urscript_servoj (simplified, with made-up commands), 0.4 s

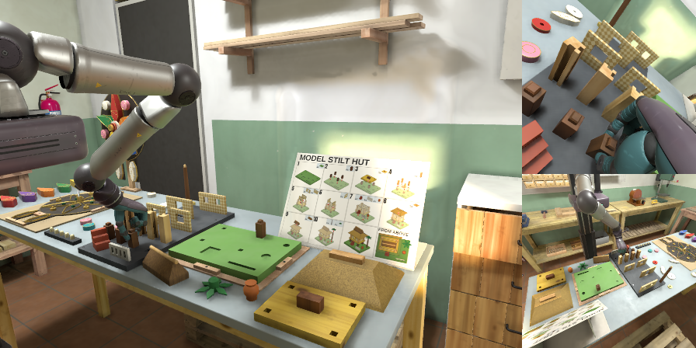R joints 14 99 40 112 21 -72 -47, 400 174 39, 0 0 -100, 100 -2 0, 9, tips 15 28 124, 16 61 125, 7 44 72, -10 40 64, -21 39 58. Torso joints 967. Base. Camera -244 -718 455, 82 53 -23, 54 -84 -4
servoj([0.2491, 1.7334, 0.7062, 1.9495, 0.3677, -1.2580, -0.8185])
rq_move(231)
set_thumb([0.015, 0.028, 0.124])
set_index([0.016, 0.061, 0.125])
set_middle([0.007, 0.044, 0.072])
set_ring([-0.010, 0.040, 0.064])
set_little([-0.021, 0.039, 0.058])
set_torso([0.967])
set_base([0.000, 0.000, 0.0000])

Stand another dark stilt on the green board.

servoj([0.2885, 1.6182, 0.7568, 2.0626, 0.4424, -1.2703, -0.8464])
rq_move(255)
set_thumb([0.017, 0.044, 0.120])
set_index([0.018, 0.046, 0.120])
set_middle([0.007, 0.044, 0.067])
set_ring([-0.010, 0.040, 0.059])
set_little([-0.021, 0.040, 0.054])
